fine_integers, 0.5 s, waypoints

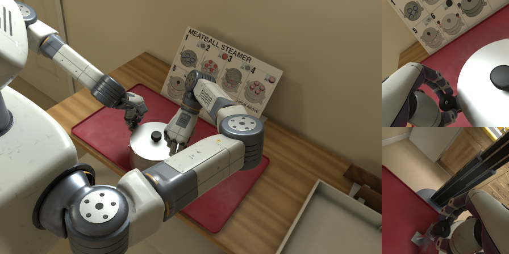R 503 -100 133, 1 0 -100, -99 -14 -1, 22, tips 15 29 124, 24 65 125, 6 66 125, -10 40 63, -21 39 56. L 504 99 131, 0 0 -100, -99 -15 0, 22, tips 16 -28 124, 24 -64 125, 6 -65 124, -10 -40 62, -21 -40 55. Base. Camera -104 -451 952, 62 34 -71, 58 -80 12
50301,-9993,13300,-23724,20582,-114,2158,1453,2865,12407,2435,6470,12517,637,6576,12500,-998,4034,6263,-2102,3947,5635,50378,9873,13060,23817,-20475,-66,2195,1551,-2786,12410,2393,-6418,12484,563,-6543,12425,-989,-4032,6154,-2080,-3972,5505,0,0,0

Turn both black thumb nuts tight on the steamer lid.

50316,-9893,13277,-11735,29090,22,716,1674,4143,12014,2320,5775,12317,623,6072,12374,-990,4127,5725,-2124,4087,5244,50463,9915,13043,11756,-29108,-58,733,1651,-4386,11910,2293,-5718,12284,563,-6043,12225,-985,-4122,5790,-2114,-4052,5185,3,67,-3
